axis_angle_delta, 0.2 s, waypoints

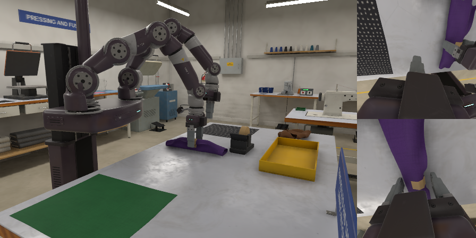R 415 74 895, -1 -1 -100, -24 -97 1, 72. L 450 240 984, -4 -14 -99, -43 -89 14, 0. Base. Camera 622 -949 1195, -26 95 -19, 96 27 0

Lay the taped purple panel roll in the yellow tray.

right position: 0.0 0.0 0.0; rotation: 0.81 -0.59 0.00 0.6; gripper: 6.9
left position: 0.0 0.0 0.0
base: 0.0 0.0 0.0
